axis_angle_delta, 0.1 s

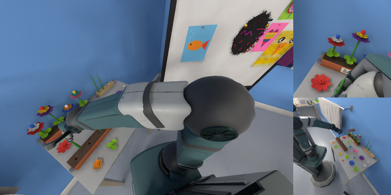R 282 435 170, -20 31 -93, 84 55 0, 0, tips 17 38 125, 17 56 126, 6 45 63. Base. Camera 15 148 637, 64 -21 -74, -32 -95 0

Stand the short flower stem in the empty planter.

position: -3.5 1.6 -0.2; rotation: 0.05 0.11 0.99 4.2; thumb: 0.1 1.4 -0.5; index: 0.2 -1.5 -0.5; middle: 0.0 -0.1 0.1
base: 0.0 0.0 0.0
